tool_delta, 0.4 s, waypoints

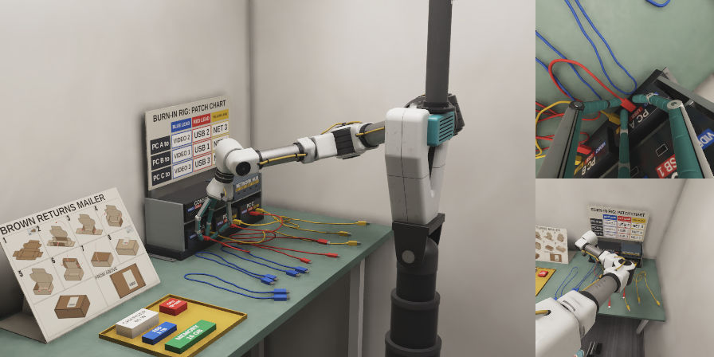R -192 722 2097, -27 95 15, -91 -30 28, 23, tips 0 -13 200, 20 12 201, -15 7 204. Base. Camera 781, 0 25 97, 100 0 0

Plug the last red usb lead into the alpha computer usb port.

R501497489500500500489t500512497i500500500m504497497 B500500500
